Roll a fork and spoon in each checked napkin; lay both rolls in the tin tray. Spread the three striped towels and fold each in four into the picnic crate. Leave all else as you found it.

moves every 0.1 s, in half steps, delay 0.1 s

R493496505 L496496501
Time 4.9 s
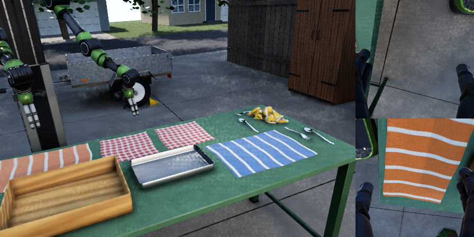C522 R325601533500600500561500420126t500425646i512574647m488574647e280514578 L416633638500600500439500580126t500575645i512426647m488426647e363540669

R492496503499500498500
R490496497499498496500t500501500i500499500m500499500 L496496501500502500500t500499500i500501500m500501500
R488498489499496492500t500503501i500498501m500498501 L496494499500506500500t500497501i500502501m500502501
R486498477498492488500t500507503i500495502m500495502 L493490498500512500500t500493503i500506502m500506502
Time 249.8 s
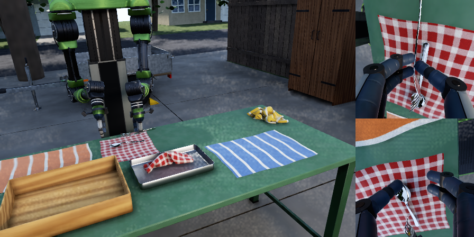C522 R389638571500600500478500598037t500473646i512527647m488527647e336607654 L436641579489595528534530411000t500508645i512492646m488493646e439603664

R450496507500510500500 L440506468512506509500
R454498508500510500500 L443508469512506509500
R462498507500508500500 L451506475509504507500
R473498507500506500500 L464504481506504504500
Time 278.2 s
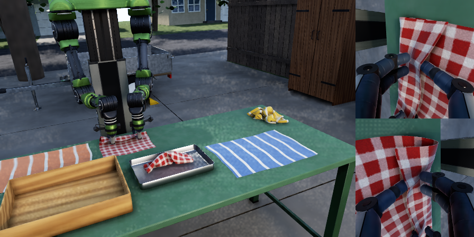C522 R400649575478581554474441577016t500483645i512516646m488516646e356601627 L432650588478581554531559425016t500517645i512484646m488484647e439600657

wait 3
R500498500 L500498500
R501500497 L501498497
R504500492497500499500 L504500492497500499500
R505502485495500498500 L507500485496500499500
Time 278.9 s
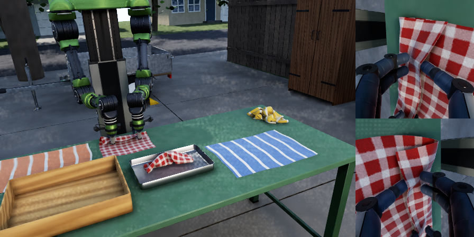C522 R400649574478581554474441577016t500483645i512516646m488516646e356601626 L432650587478581555531559425016t500517645i512484646m488484647e439600657

R509502478492500496500 L509500478493500498500
R512502473490500497500 L512498473490500497500
R513500470490500495500 L513498470488500496500
R513496470487500494500t500497500i500503500m500503500 L513496470485500495500t500503500i500497500m500497500
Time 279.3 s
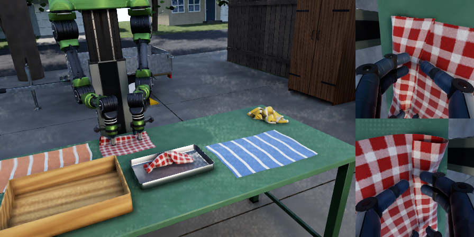C522 R402650570479583551473445579016t500483645i512516646m488516646e357600625 L434650583479583551531555423016t500517645i512484646m488484647e439599655

R513488470482500491500 L513490470482500491500
R513482470476498492500t500496500i500504500m500504500 L512482468477500489500t500504500i500496500m500496500
R514478468471498489500t500496500i500504500m500504500 L514476468473500488500t500504500i500496500m500496500
R514478468468498488500t500496500i500504500m500504500 L514474468468500488500t500504500i500496500m500496500
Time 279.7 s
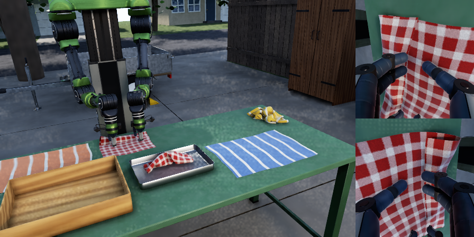C522 R404648565483589542471455584023t500479645i512519646m488519646e357600625 L436649578483589542534546418023t500521646i512481646m488481647e439599655

R514482468468498486500t500497500i500504500m500504500 L514480468466500487500t500503500i500496500m500496500
R513486466468498486500t500496500i500504500m500504500 L513486466468500486500t500504500i500496500m500496500
R513494466469498485500 L514494468468500488500
R514498468470498487500t500497500i500503500m500503500 L514496468470500487500t500503500i500497500m500497500
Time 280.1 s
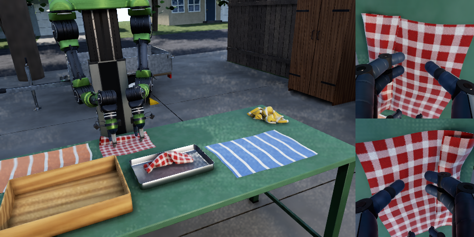C522 R407646558489596525467473590032t500475645i512524646m488524646e355601628 L439646571490596525536527411032t500525646i512476646m488476647e439601658

R512502468470498487500 L514500468470500487500
R513506470470498487500t500498500i500502500m500502500 L513504470471500489500t500502500i500498500m500498500
R512510473473498488500t500499500 L512508473473500490500
R511510477477498489500 L509508478478500491500
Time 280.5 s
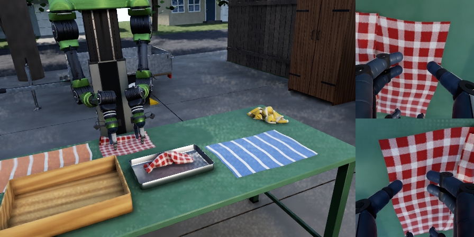C522 R409646552496600508464491593037t500472645i512526646m488526647e353603631 L441647565496600509538509408037t500528646i512474646m488474647e438602662

R505508485 L505506485485500493500
R502504493492500496500
hold
hold
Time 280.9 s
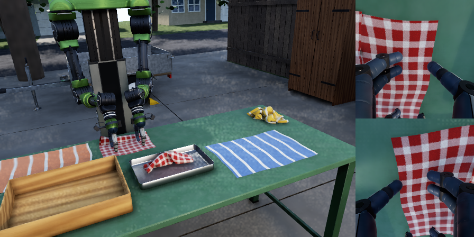C522 R410648549500600500464500593038t500472645i512527647m488527647e351604633 L442648563500600501538500407038t500528646i512473646m488473647e438603664

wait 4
R499498504 L499498503
hold
hold
hold
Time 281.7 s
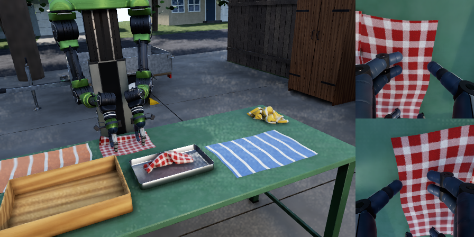C522 R410648550500600500464500593038t500472645i512527647m488527647e351604634 L442648563500600500538500407038t500528646i512473646m488473647e438603665

hold
R499504503 L499504504
R498510505 L498510505503500501500
R496516508 L498516507505500502500
R497518510 L498518507
R498518507 L498518505
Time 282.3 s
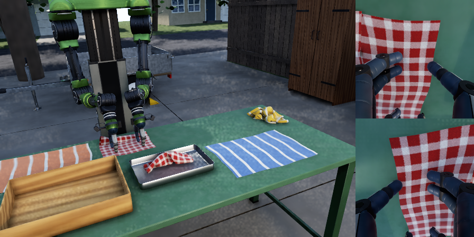C522 R410649550500600500464500593038t500472645i512527647m488527647e351604634 L442649563500600501538502407038t500528646i512473646m488473647e438603665

R498518505 L498518505
R499516503 L499516503
R499516503 L499516503
R501514502 L501514502
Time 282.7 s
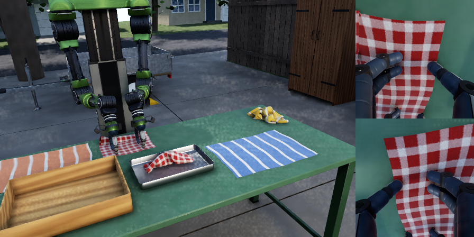C522 R410652551500600500464500593038t500472645i512527647m488527647e350604635 L442652564499600503538503407038t500528646i512473646m488473647e438603665

R501512502 L501512502
L501508502
R499508503503500501500 L499508503
L499508503503500501500
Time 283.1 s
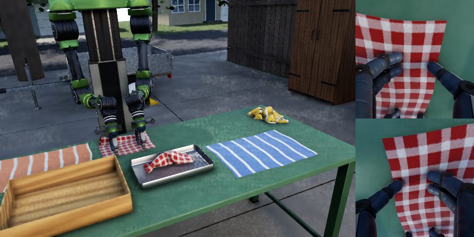C522 R410654551500600500464500593038t500472645i512527646m488527646e350604635 L442654564499600502538502407037t500528645i512473646m488473647e438603665

hold
hold
Rt500499501
Rt500502500i500499500m500498500 Lt500498500i500502500m500503500
Rt500507498i500494499m500494499 Lt500493499i500506499m500507499
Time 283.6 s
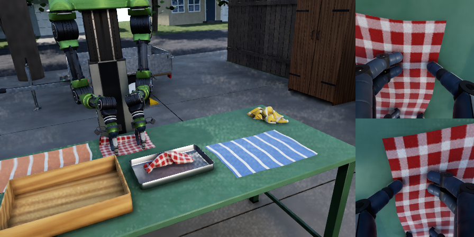C522 R410654551500600500464500593037t500473645i512527646m488527646e351604635 L442654563499600502538502407037t500527645i512473646m488473647e438603665

Rt500513497i500490498m500490498 Lt500487496i500510497m500511497
Rt500513496i500489497m500490497 Lt500487496i500510497m500510497
Rt500510497i500491498m500491498 Lt500490498i500508499m500508498
Rt500504500i500495500m500495500 Lt500497500i500503500m500503500
